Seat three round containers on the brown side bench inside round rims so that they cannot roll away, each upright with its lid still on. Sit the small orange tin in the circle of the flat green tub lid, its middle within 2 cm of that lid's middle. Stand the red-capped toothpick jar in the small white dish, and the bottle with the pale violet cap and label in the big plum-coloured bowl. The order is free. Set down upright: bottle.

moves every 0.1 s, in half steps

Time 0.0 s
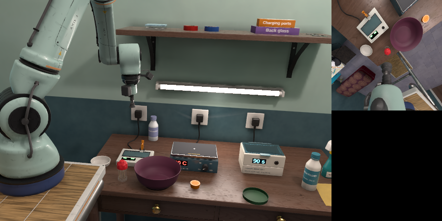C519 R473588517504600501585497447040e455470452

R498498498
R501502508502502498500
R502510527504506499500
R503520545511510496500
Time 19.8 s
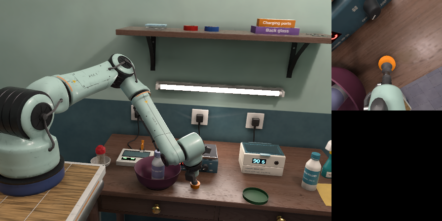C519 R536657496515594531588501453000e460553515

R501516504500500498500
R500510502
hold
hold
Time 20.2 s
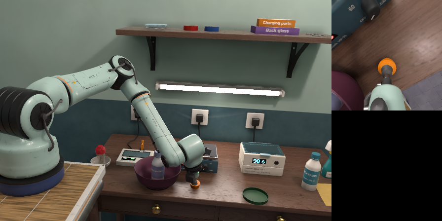C519 R536659497516594530588500453000e460555515

hold
R500484498
R507464497502502500500
R532450491503508496500
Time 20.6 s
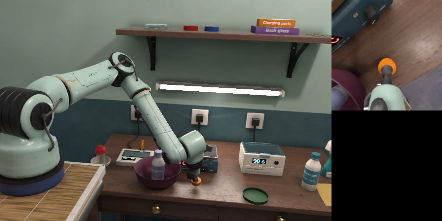C519 R538654496516594530587500452000e460552515

R561448483503514494500
R582458476503518490500
R593470473504518486500
R597478472502520488500e546514472
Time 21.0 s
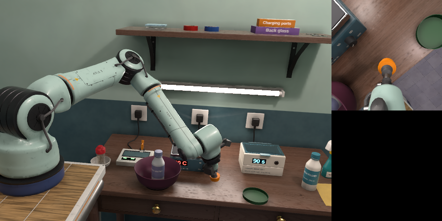C519 R557646491526592529580496441000e469548510

R599484472499520494500e553516467
R599490474495520503500e568512453
R597494474492518515500e577516441
R593498473491516521500e579528433
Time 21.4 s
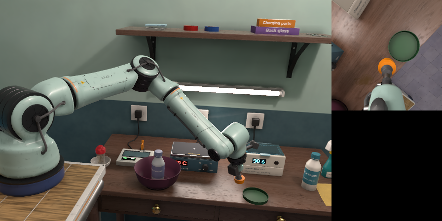C519 R578645486523595520571497430000e483551500

R587500474489514521500
R562506479492510515500
R539510485497506506500
R517504494500504500500
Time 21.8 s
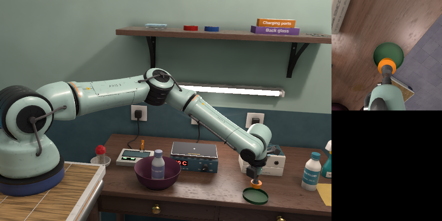C519 R591647482514598513567500425000e496559487

R504500499
hold
hold
R496496499
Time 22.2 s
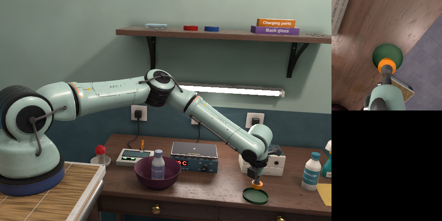C519 R591647482515598513566500425000e497560486

hold
R498508500
R500532498
R500544498
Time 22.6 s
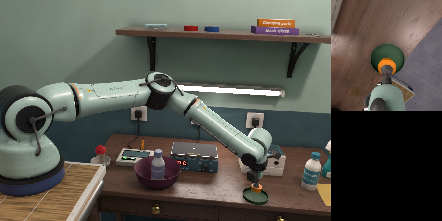C519 R591652482514598513566500425000e497562486

R500542500
R500530500
R498518500
R498504500502500498530
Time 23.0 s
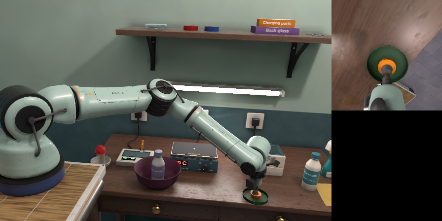C519 R591658482515598513566500425000e498568484

hold
hold
hold
R498500498500500500500
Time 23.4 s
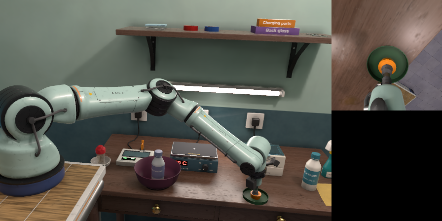C519 R591658483515598514566500425040e498567484

hold
hold
hold
R498482498
R496462497501500496500
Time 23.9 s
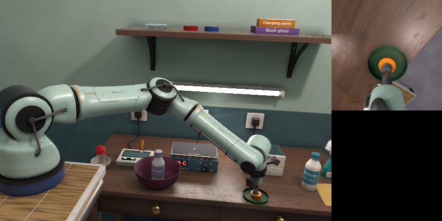C519 R591656482515598513566500425040e498567484

R487440494500500486500
R473426492501500478500e451434556
R460426486502502474500e440432562
R452436481500502474500e437440555
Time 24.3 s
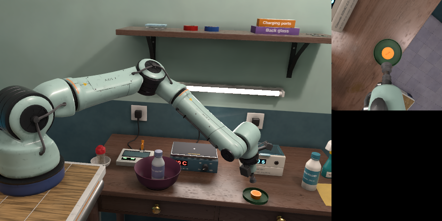C519 R585641480531594514565490424040e489553495

R456454483499502482500
R470470487499502490500
R485484494
R494492497500500498500
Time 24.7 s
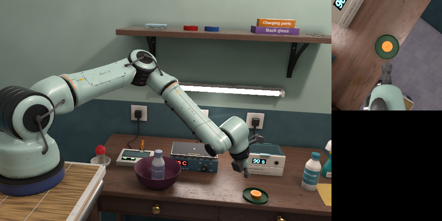C519 R580636478538591514563485424040e481546501

hold
hold
R496496499
hold
hold
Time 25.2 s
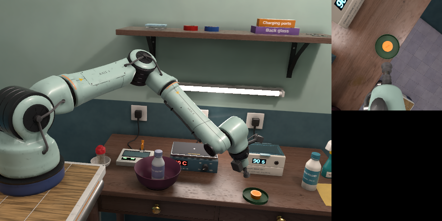C519 R579636478538591514563485424040e481546501

hold
hold
hold
hold
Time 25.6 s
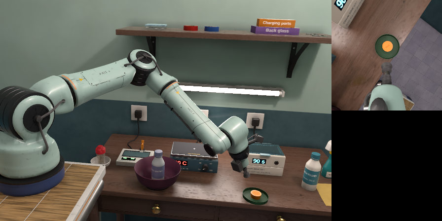C519 R579636478538591514563485424040e481546501

hold
hold
hold
hold
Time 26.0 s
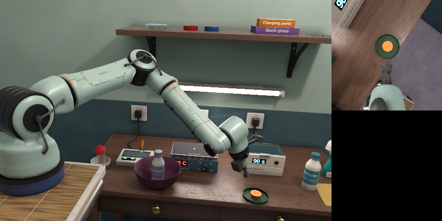C519 R579636478538591514563485424040e481546501

done
